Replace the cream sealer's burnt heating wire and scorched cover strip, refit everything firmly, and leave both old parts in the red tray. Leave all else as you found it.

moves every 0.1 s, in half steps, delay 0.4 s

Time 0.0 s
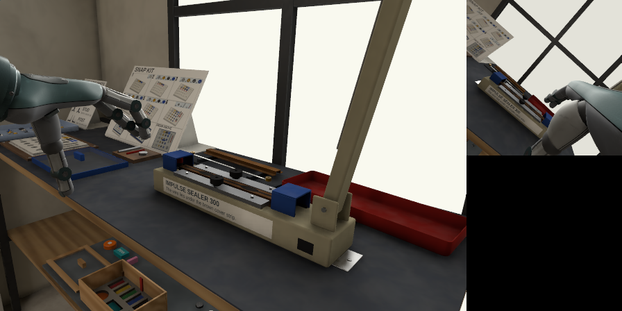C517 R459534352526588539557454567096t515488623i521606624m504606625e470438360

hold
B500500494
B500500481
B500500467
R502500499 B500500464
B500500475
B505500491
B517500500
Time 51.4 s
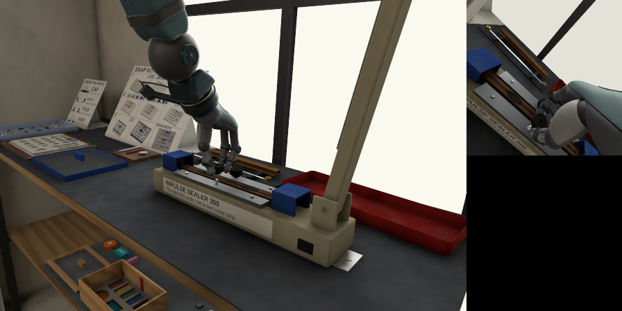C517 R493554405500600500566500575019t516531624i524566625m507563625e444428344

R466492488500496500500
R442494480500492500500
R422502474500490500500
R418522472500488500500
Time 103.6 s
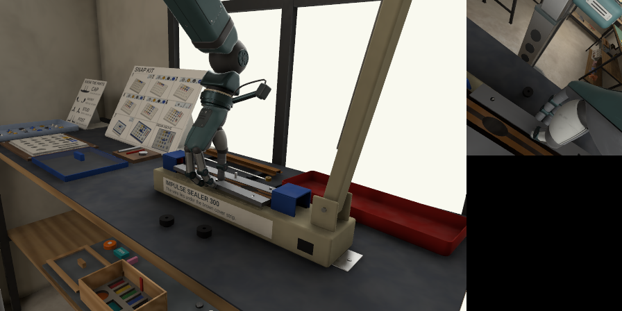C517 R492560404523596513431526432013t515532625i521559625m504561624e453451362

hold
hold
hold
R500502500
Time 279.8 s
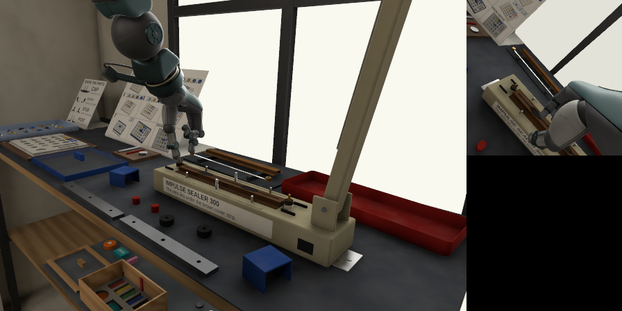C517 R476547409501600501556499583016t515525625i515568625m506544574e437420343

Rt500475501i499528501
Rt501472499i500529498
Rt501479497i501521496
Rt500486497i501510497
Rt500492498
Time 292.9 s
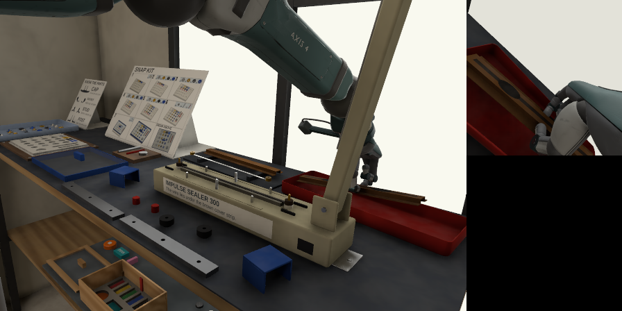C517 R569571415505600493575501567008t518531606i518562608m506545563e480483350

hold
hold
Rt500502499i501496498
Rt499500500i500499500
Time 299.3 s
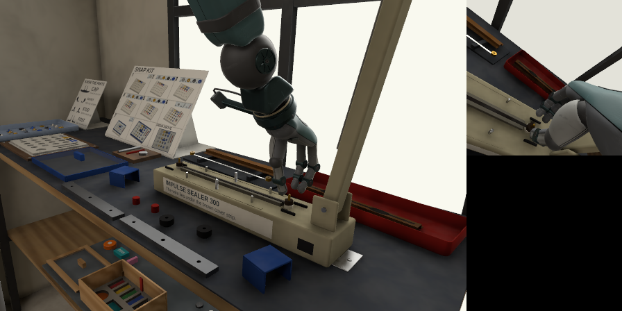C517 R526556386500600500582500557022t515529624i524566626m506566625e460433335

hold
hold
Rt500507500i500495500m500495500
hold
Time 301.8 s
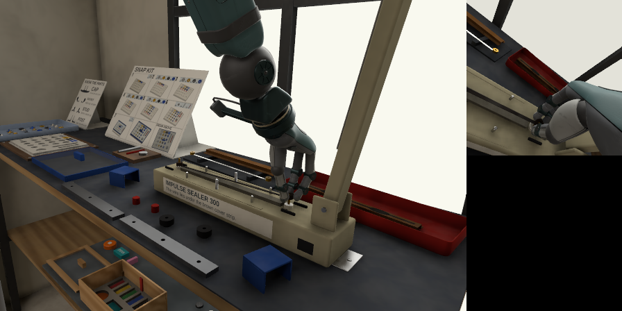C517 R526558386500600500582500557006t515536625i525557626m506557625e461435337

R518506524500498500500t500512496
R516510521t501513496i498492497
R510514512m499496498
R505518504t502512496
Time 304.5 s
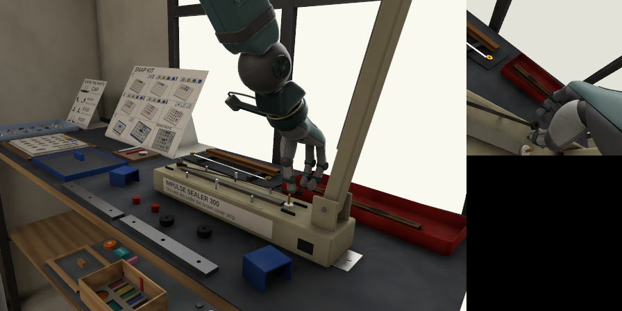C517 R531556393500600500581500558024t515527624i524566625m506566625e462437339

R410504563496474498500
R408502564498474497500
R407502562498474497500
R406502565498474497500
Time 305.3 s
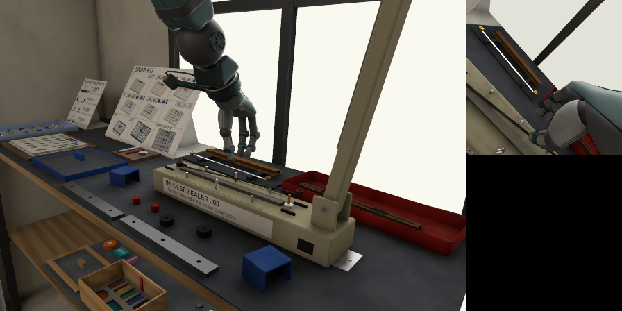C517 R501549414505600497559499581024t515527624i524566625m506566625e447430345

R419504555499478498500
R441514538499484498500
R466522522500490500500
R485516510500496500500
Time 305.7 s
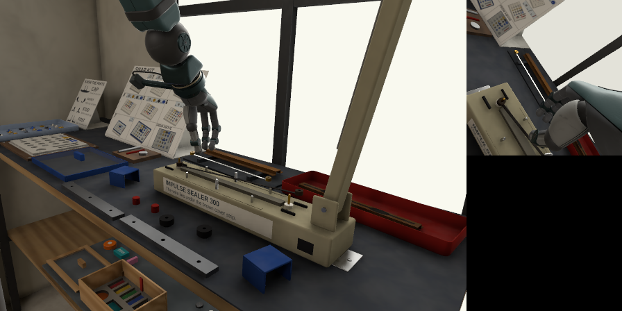C517 R482549427508600497541500591024t515527624i524566625m506566625e440431350

hold
hold
hold
R500514500
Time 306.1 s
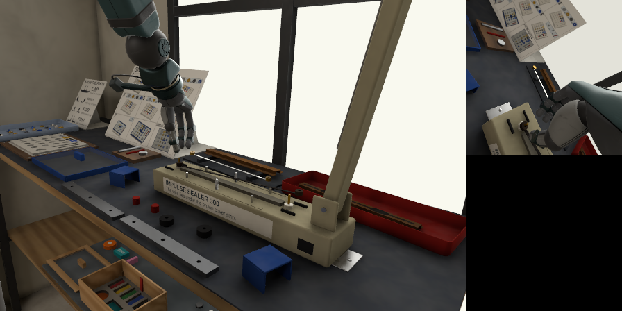C517 R470552435510599497530500595024t515527624i524566625m506566625e436433355

R500530500
R501534502
R500530500
R502526499
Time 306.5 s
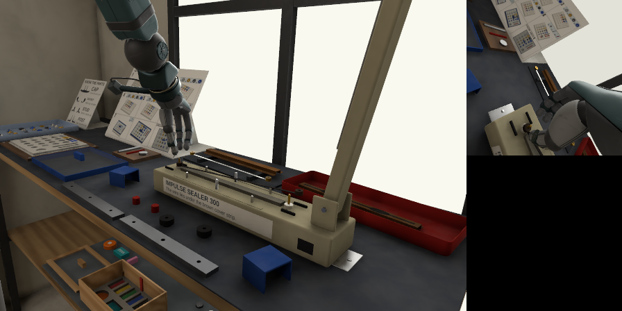C517 R469553435509599497529500596024t515527624i524566625m506566625e436433356

R500520500
R500510500
R499504498
hold
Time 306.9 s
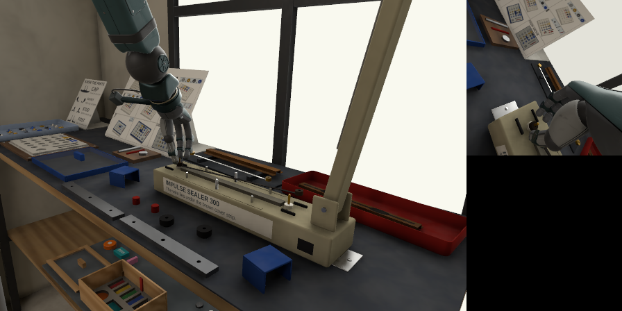C517 R470559435509600497529500596024t515527624i524566625m506566625e437437359

hold
Rt500505500i500495500m500496501
hold
Rt500505500i500495500m500496500
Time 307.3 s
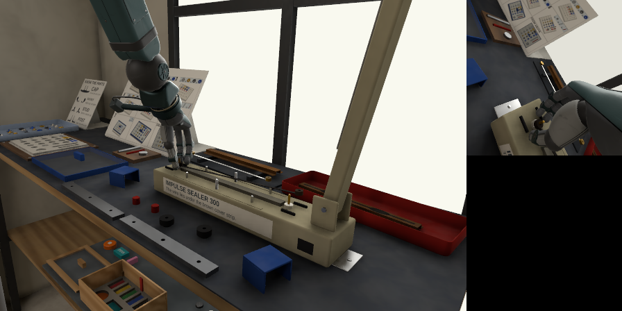C517 R470562435509600497529500596024t515527624i524566625m506566625e438438360

Rt500505500i500495500m500494500
Rt500504500i500495500
Rt500505500i500494500m500495500
Rt500505500i500500499m500494500
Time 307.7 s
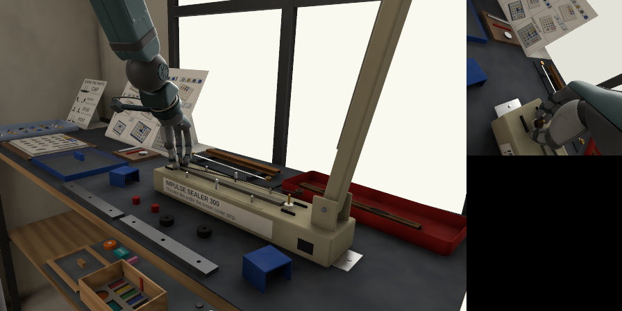C517 R470562435509600497529500596017t515531624i524562625m506563626e438439360

Rt499500500m500494500
Rt500504499i499495499m500498499
Rt501511496i499492498m500497497
hold
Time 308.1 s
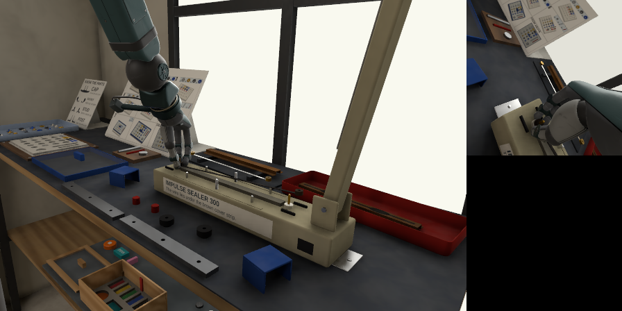C517 R470562435509600497529500596009t516534625i524559626m506558626e438438360

Rt501512496m500495497
Rt501512496i498493498
Rt501511496
hold
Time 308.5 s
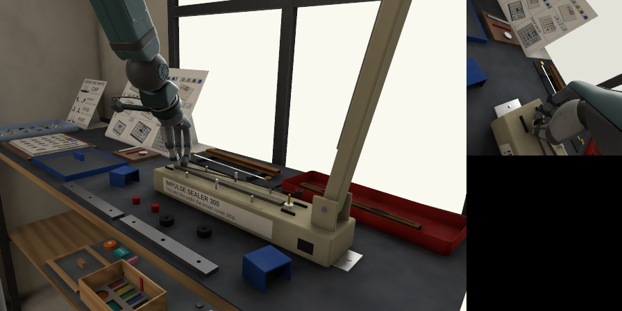C517 R470562435509600497529500596006t515536625i524557626m506556626e438438360

R500498500
R500492500
R502484499
R502478499
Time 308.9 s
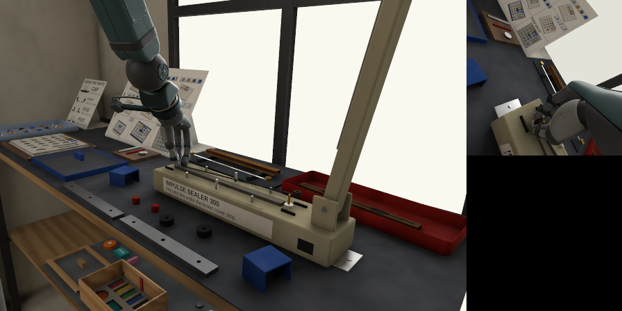C517 R470562435509600497529500596005t516537624i524557626m506557625e438438360

R500476500
R500472500
R500464500
R502454499
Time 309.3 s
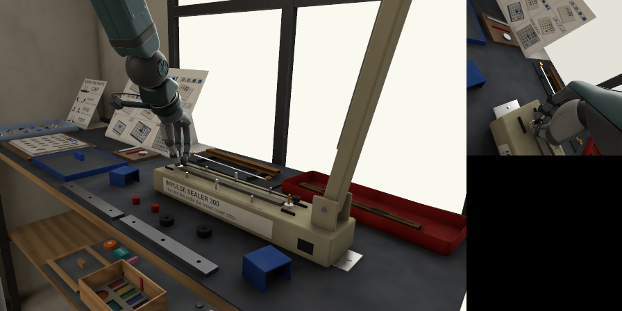C517 R470560435509600497529500596005t515537624i524557626m506557625e437437359

R502450499
R500448500
R500448500
R500454500
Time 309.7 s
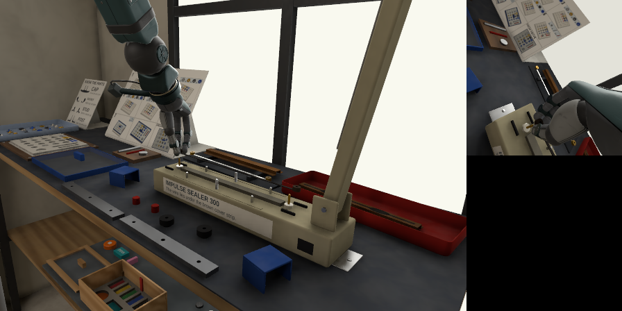C517 R469553435509600497529500596005t515537624i524557626m506557625e436434356

R500462500
R501478502
hold
hold
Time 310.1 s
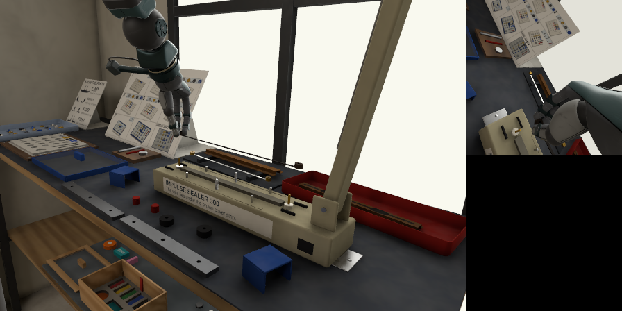C517 R469542435509600497529500596005t515537624i524557626m506557625e434429351

hold
R519500507500502500500
R541500516500506500500
R562502527500508500500
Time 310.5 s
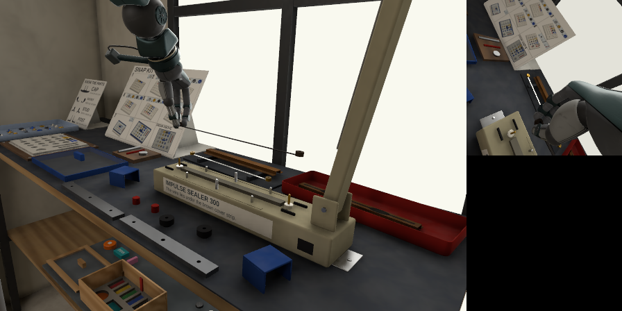C517 R469538435509600497529500596005t515537624i524557626m506557625e432427349

R577500534500510500500
R585500536500510500500
R589500535502510499500
R592502529502510499500t502513496i498492497m499493497
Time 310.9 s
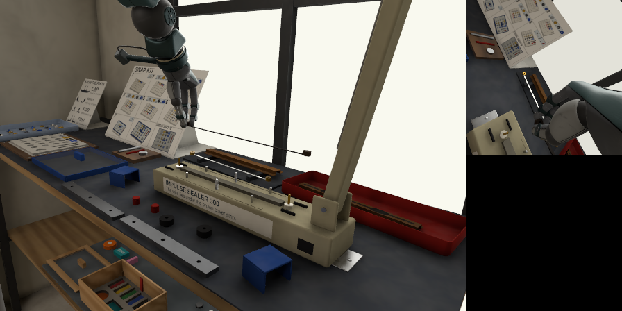C517 R475538438509600497532500595005t515537624i524557626m506557625e434428350

R592502521502512499500t502514495i498491497m499492496
R595504510502512499500t502516495i498490497
R596506502502512499500t502516494
R595508496500512500500
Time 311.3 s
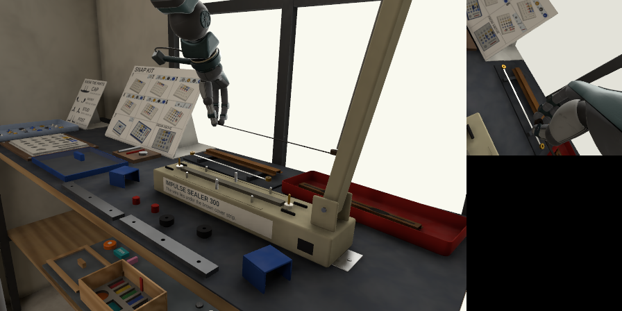C517 R493538446509600496539500592005t515537624i524557626m506557625e442436355

R594508492500512500500
R596508490502512499500
R596508490502512499500
R595510489502512499500
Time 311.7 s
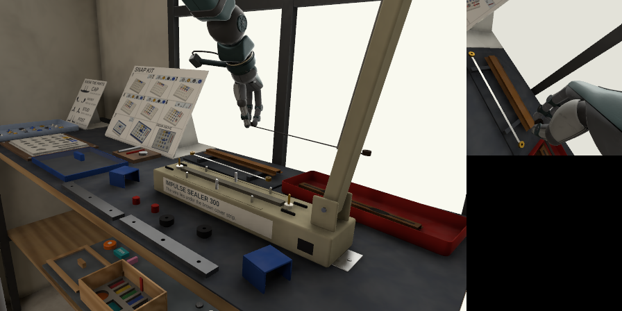C517 R512540448508600495547500588004t516537624i525556626m506556625e451445359

R593512490501510497500
R586520490501510497500
R573532491500508500500
R548550493500506500500
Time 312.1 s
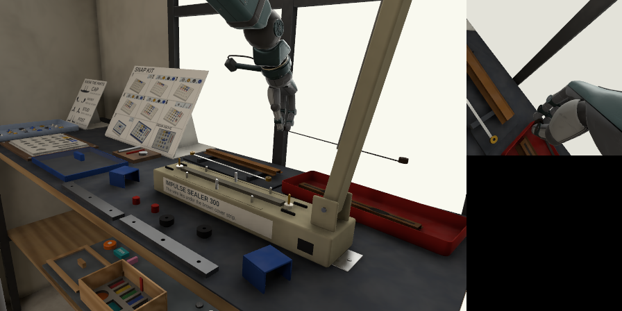C517 R532541446508600494555501583004t516537624i525557626m506556625e460456360

R524558497
R509538499
R502514499
hold
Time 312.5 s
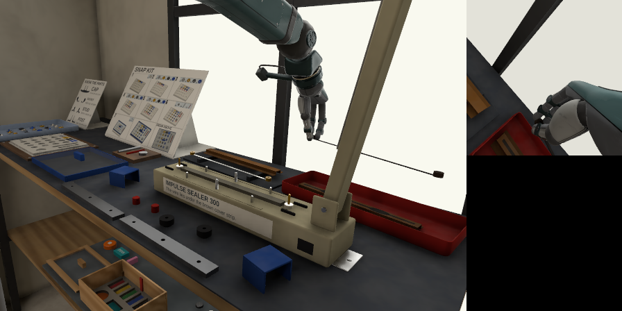C517 R549547444507600494561501580004t516537624i525557626m506556625e469473361

hold
R503516501501500497500
R506532501502500496500
R507546503502500496500
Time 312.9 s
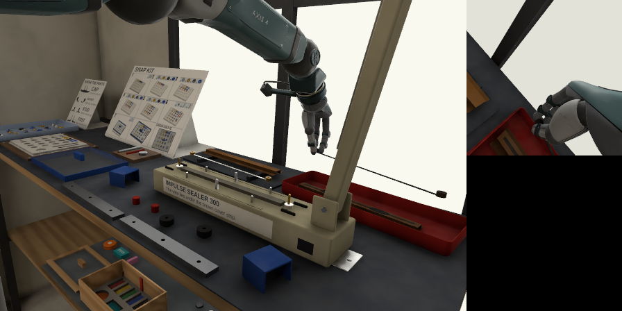C517 R550554444508600494561500579004t516537624i525557626m506556625e471482361

R507550503503500498500
R504550502503502498500
R503544501
R502536499t501515495i497490496
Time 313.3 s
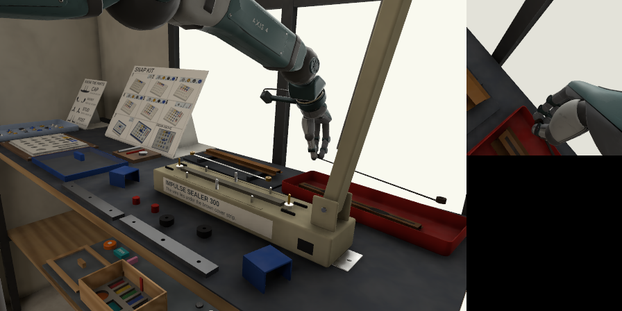C517 R551558444509599495561498579004t516537624i525557626m506556625e471483361

R500530500
R500526500
R500520500
R500512500
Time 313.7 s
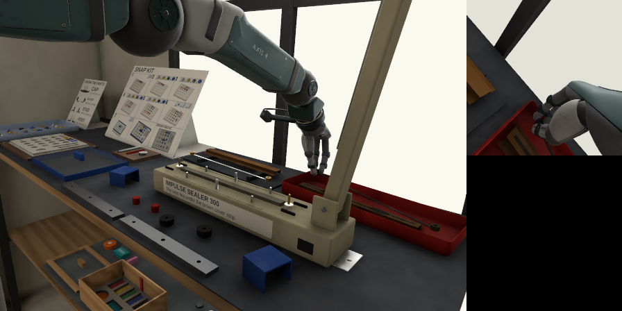C517 R552568445510599497562496579004t516537624i525557626m506556625e472491362

hold
hold
hold
Rt501508497i499495498m500497498
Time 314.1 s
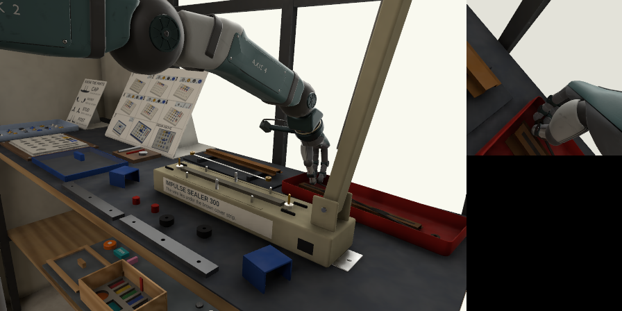C517 R552573445510599497562496579004t516536624i524556626m506555625e472497362

Rt501500500i500499500m500499500
Rt500498500i500502500m500502500
Rt500496500i500504500m500504500
Rt499491500i500511500m500510500
Rt499491500i500511499m500511500
Rt500495500i499506499m501507500
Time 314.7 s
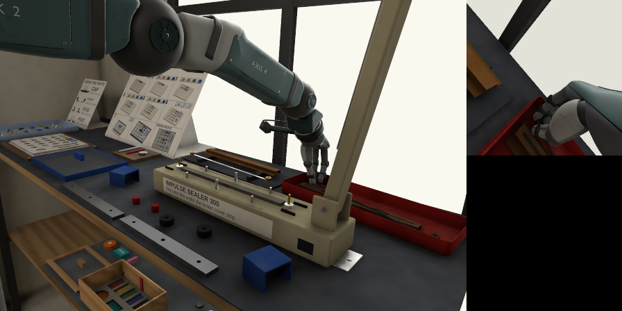C517 R552573445510599497561496579006t516536624i525556626m506556625e472497362

Rt500499500i499501500
hold
Rm500501501
hold
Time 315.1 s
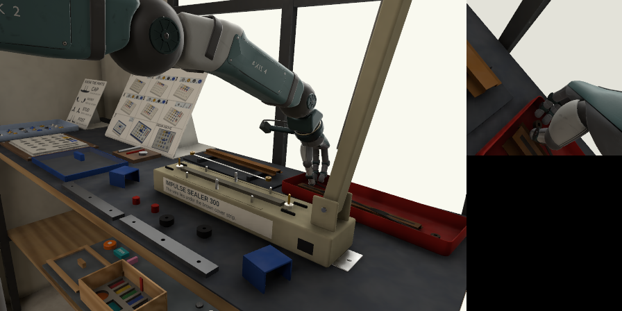C517 R552573445510599497561496579022t515528624i525566626m506564625e472497362

hold
R500482500
R500460500
R500436500m500499500
R499422498
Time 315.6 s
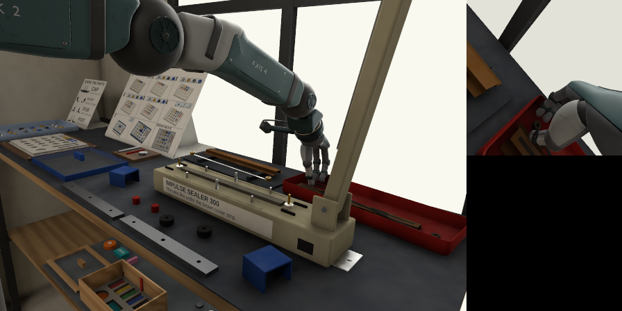C517 R552573445510599497561496579025t515527624i524567626m506567625e472497362

R495414496
R485416491
R456438480499500503500
R430466464500502504500
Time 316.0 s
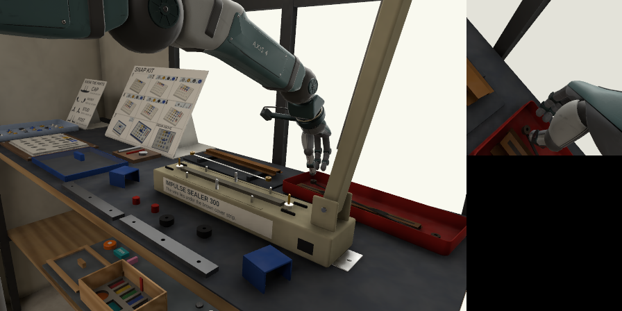C517 R552564445510599497561496579025t515527624i524567626m506567626e472490362

R414486455502502506500
R410496453502502506500
R409500454500500507500
R408500457500500507500
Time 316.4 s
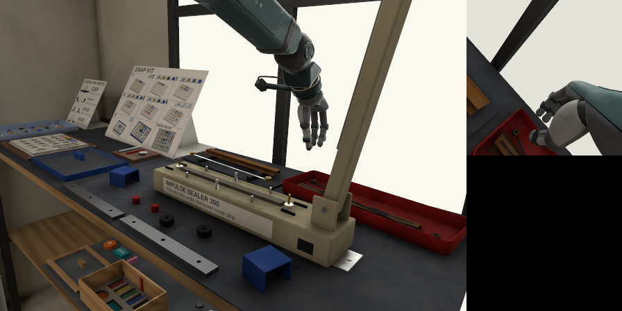C517 R546549442509600497561496579024t515527624i524567626m506566626e469471360

R408500457500500507500
R410502456502500506500
R414502458502500506500
R421502463500500507500
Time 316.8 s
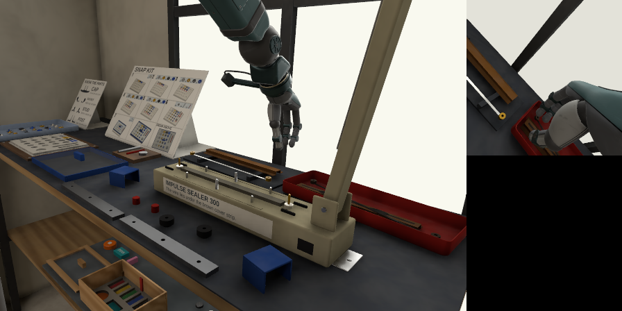C517 R527548432506600499562497578024t515527624i524567626m506566626e460449355

R438500471
R458500482
R477502491499500503500
hold
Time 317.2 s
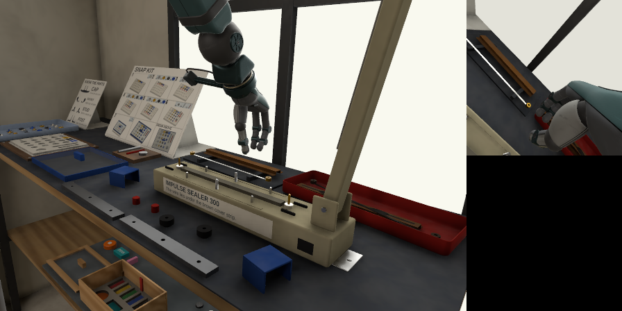C517 R508548423502600500563498578024t515527624i524567626m506566626e452437349

hold
hold
B503500500
B511500500
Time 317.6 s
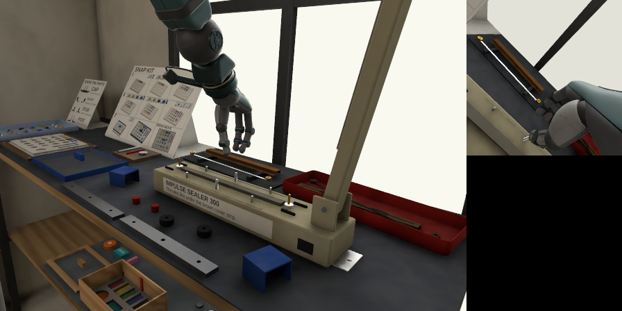C517 R501548419500600500562499578024t515527624i524567626m506566626e447432347

B523500500
B535500500
B545500500
B554500500
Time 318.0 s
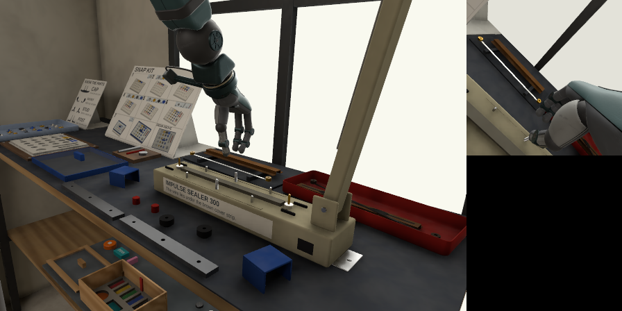C517 R500548420500600500562500578024t515527624i524567626m506566626e447432347

B561500500
B565500500
B567500500
B566500500
